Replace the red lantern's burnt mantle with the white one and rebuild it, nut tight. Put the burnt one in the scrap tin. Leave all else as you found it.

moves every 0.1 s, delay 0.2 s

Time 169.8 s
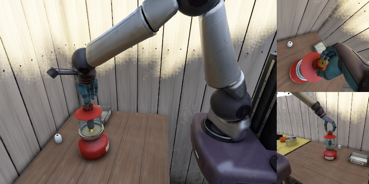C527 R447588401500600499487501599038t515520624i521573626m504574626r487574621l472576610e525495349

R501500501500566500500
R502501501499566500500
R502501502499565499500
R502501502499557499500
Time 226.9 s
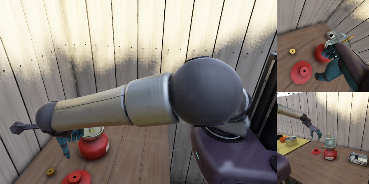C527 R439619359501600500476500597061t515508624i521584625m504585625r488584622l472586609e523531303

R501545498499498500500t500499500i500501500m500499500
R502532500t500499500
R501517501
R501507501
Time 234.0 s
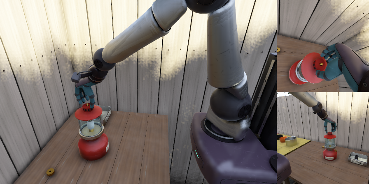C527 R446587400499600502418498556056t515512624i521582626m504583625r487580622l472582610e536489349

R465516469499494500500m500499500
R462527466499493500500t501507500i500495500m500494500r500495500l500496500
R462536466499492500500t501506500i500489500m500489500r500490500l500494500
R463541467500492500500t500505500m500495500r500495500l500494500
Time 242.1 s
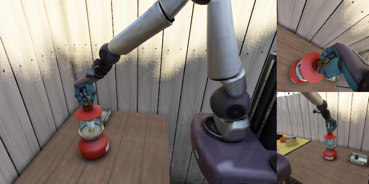C527 R447588400500600500403500525021t515529624i522564625m504566625r488561622l472562609e542485370

Rt504527490i499484494m501490496
R501500499500507500500
R501500499500518500500e493502476
R500501499500529500500e488505461
R500501499500536500500
R500500499500540500500e479516441
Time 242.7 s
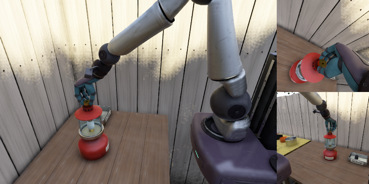C527 R447588400500600500407500537021t514529624i522564625m504567625r488561622l472562609e540485363

R499500500501544500500
R499500500501552500500
R499500501501559500500
R499500501501564500500t506526490
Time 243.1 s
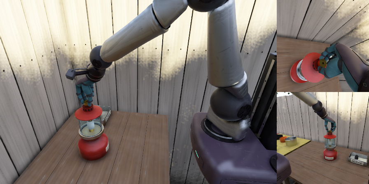C527 R447588400500600499435501576021t514530624i522564625m504567625r488561622l472562609e532492342

R499500501501566500500
R499500501501566500500
R500500501500566500500
R500500502500566500500
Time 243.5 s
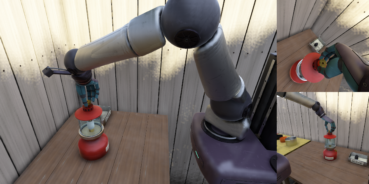C527 R446588401500600500504500600021t514530624i522564625m504567625r488561622l472562609e517510328

R501500502500566500500
R501500502499566500500
R502500502499561500500
R502500502499550499500
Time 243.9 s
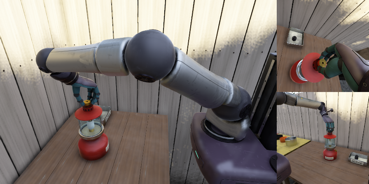C527 R446588402499600501574500567021t515530623i522565625m504567625r488561622l472562609e501525338

R501500501499535499500e486512538
R501499501499520500500
hold
hold
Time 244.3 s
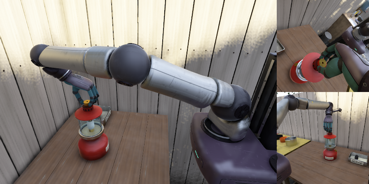C527 R446588402501600501598499518021t516530623i522565625m504567625r488561622l472562609e495530350

hold
hold
R501500500500496500500t503515495i498489497m500493498
R501500500500488500500t500503500i500498500m500499500
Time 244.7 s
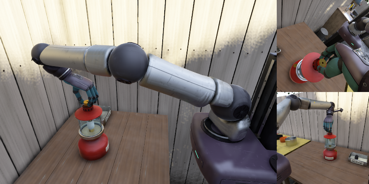C527 R446588402500600500599500514021t516530623i522565625m504567625r488561622l472562609e495530351

R500500499500470500500t500498500i500502500m500502500r500502500l500502500
R500500499499453501500t499497500i501503500m500504500r500504500l500504500
R500500499500440500500t499492500i500506500m500507500r500511500l500510500
R501499499500435500500t499492500i499506500m500507500r500511500l500511500
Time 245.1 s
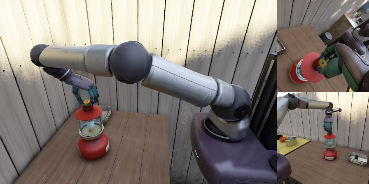C527 R446588402500600500591500541026t516528624i523569626m504570625r488562622l472564609e498527344

R501498499501434500500m500502500r500509500
R502498499501434500500i499501500r500504500
R502499499501433500500t500499501m500498500
R502499499501433500500
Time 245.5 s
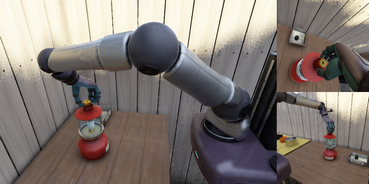C527 R446588401500600499527501596038t515520624i521574626m504574625r487574622l472575609e513513331

R503499499501433500500l501501500
R503500499501435500500
R503500499500441501500
R503499500500448501500
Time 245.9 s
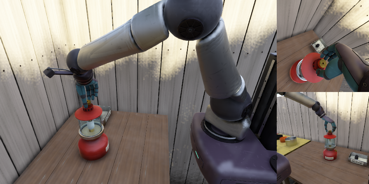C527 R446588400501600500459501591038t515520625i521573626m504574625r487574622l473576609e529496338

R503498500500453501500
R503497501500457501500e524482560
R502496502500460502500e520489556
R502496502500462502500e516494552
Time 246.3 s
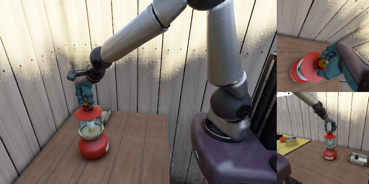C527 R447589400502600499415502553038t515520625i521573626m504574625r487574622l473576609e538486359

R502497502500462501500e513498552
R502498502500461501500
R501497502500461501500
R501497502499459502500
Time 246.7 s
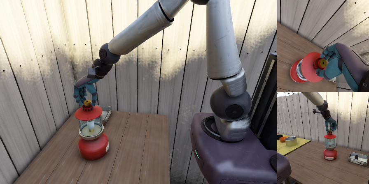C527 R447588400501600500401501510038t515520625i521573626m504574625r487574622l473576609e542485376

R502497501499451501500
R502498502499443501500
R502498503499437501500
R502499503499435501500
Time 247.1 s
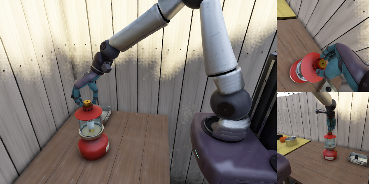C527 R448588400501600501410501455038t515520625i521573626m504574625r487574622l473576609e542490393

R502499503499434500500e464539536
R502500503499434500500
R502500503500434499500
R501500502500434499500
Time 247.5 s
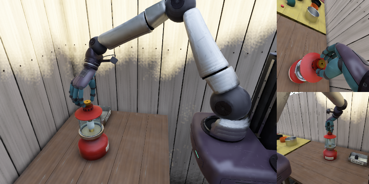C527 R447587401499600500468500405038t515520625i521573626m504574625r487574622l473576609e531502406

R501500502500434499500
R501500501500437499500
R501500500500448499500
R501500500501461499500t500508500i500492500m500493500r500492500l500493500
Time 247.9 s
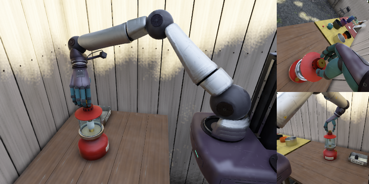C527 R447588402499600499552500415038t515520625i521573626m504574625r487574622l473576609e516516408

R501500500501476499500t500512500i500488500m500488500r500488500l500488500
R501499500501487499500t500505499i500498500m500499500r500494500l500494500
R501499500501493499500t501513496i499494498m500498499r500496499l500496500
R501500500500498500500t502523492i499489496m500495498
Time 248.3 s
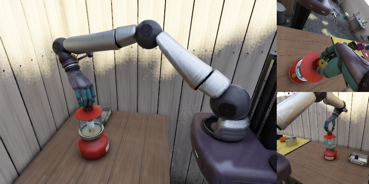C527 R447588402500600499574500432024t515527625i522567626m504567626r487565622l473567609e510521404

R501500500500510500500t503529489i499484495m501492497
R502499499500525500500t502527490
R503499499500542500500t502527489i499483494m501491497r500498500l500498500
R503499498500555500500
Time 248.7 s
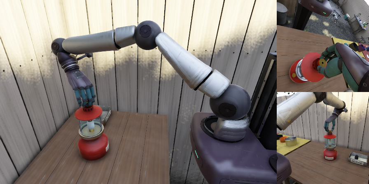C527 R447588402500600500567500426021t515531624i521566625m504568625r487564621l473566609e511521405

R503499498500562500500t503527489
R502499497500564500500i499483495e544459499
R501499497500565501500
R501499497500565501500
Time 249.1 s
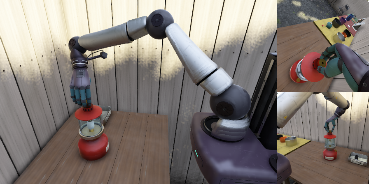C527 R448588402501600500505500400021t514530624i521566625m504567625r487562621l472564609e524509409

R501499497500565501500
R500499497500565501500
R500499497500564501500
R500499498500563501500
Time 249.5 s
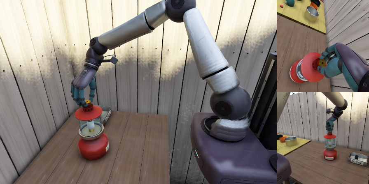C527 R448588401501600500433500426021t514530624i521565625m504567625r487562621l472564609e538495401

R500499498500557501500
R499499498501551500500
R499500499501545500500
R499499499501541500500t505527489
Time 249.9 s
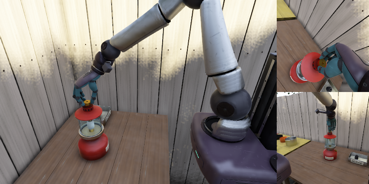C527 R448588400501600499400501494021t514530624i521565625m504567625r487562621l472564609e544486385

R499499499501538500500e490497447
R499500499501537500500e487501447
R499500499501538500500e485505447
R499500499501539500500
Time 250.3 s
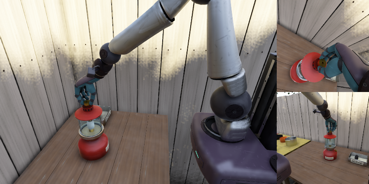C527 R447588400500600499406501535021t514530624i521566625m504567625r487562621l472564609e541485368

R499499500501539499500e480515446
R499499500501544499500
R499499501502552499500
R499499501502560499500
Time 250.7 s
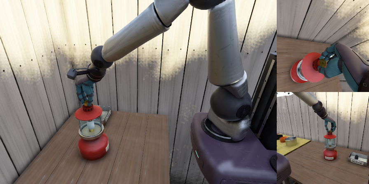C527 R447588400500600498433501574021t514531624i521566625m504568625r487562621l472564609e535489350

R499499501502564499500
R499499502501565499500
R500499502501564499500
R501499502500564499500
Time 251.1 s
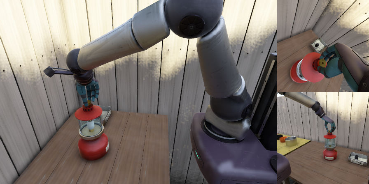C527 R446588401499600500501500600021t514531624i521566625m504568625r487562621l472564609e522504333

R501499502500565499500t506527489m500490496
R501500501500553498500
R502500500500532498500
R502499500
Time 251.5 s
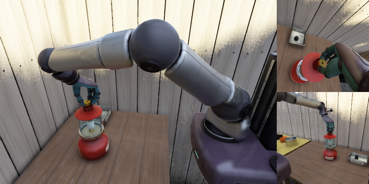C527 R446588401499600501572500569021t515531624i521566625m503567625r487562621l472564609e506519336

R502499500499504499500
R501499500
Rt502524491i499484494m501492497
Rt501518495i499487496m501494498
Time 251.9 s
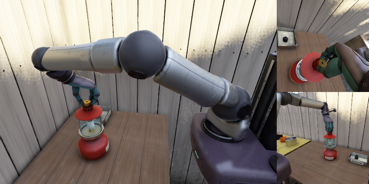C527 R446588401500600500577500564021t517531624i521566626m503567625r487562621l472564609e503521339

R501499500500503500500
R501499501500521500500
R502500501500540500500t501518494i499487496
R502500502500545500500
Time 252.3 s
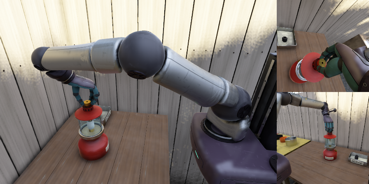C527 R446588401500600501585500553021t516530624i521567626m504567625r487562621l472564609e502522340

R502500501499538500500
R502499501499523500500t501520493i499486496m500492497
Rt501521493
hold
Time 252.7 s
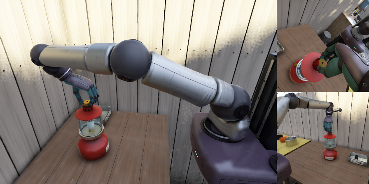C527 R446588402500600500599500516021t516530624i521566625m504567625r487562621l472564609e496528351

hold
Rt502522492i499485495
R502499500500500500500t502525490i499483494m501491496
R502499499500498500500t501513496i499491497m500495498
R502499499500494500500t500500501i500501500m500500501
R501499499500480500500t500498500i500503500m500503500r500502500l500502500
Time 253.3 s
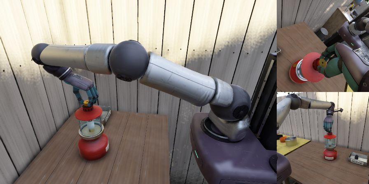C527 R446588402501600500599499515022t516530624i521566625m503567625r487562621l472564609e496529352

R500500499500461501500t500497500i500504500m500505500r500505500l500505500
R500500499500445500500t499492499i500507500m500508499r500511500l500511500
R501499499500437500500t499492500m500506500r500510500l500510500
R501498499501434500500i500503500m501501500
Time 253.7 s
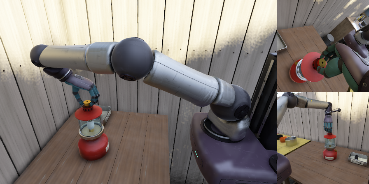C527 R446588401500600499582501557034t515524624i522573625m503574625r487570621l472572609e500524343

R502498499501433500500t500498500i499500500
R502499499501433500500i499499500
R502499499501433500500
R502500499501433500500i500499500
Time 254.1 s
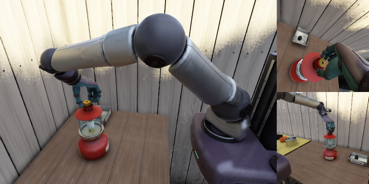C527 R446588401500600499527501596038t515521624i521574625m504574625r487574621l472576609e516509333

R503499499501433500500
R503500499501437501500
R503499499500444501500
R502499500500451501500
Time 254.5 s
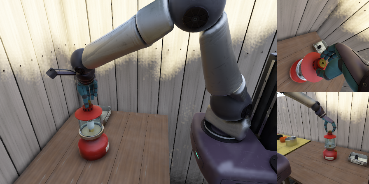C527 R447588400501600499451501587038t515521624i521573625m504573625r487574621l472576609e531493342

R502498500500455501500e524480559
R502497501500459502500
R503497501501461502500e518492554
R502497502501462502500e515497551
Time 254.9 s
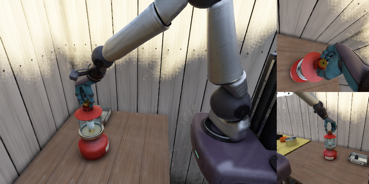C527 R447589400501600499412502548038t515521624i521573625m504573625r487574621l472576609e539486362

R502498501500461501500
R502498502500460501500e508505549
R501497502499459501500
R501497502499453501500
